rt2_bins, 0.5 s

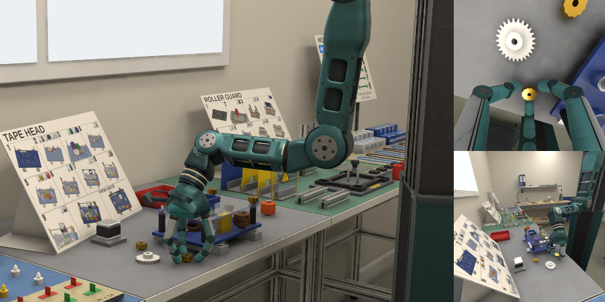R 397 -20 866, 0 0 -100, -62 -78 0, 35, tips 0 -26 152, 22 13 152, -22 13 152. Base. Camera 201 1552 1401, 7 -98 -19, -100 -8 3

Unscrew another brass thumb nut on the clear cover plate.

0 127 127 163 128 128 128 205 128 131 128 125 125 127 131 126 127 128 128 128
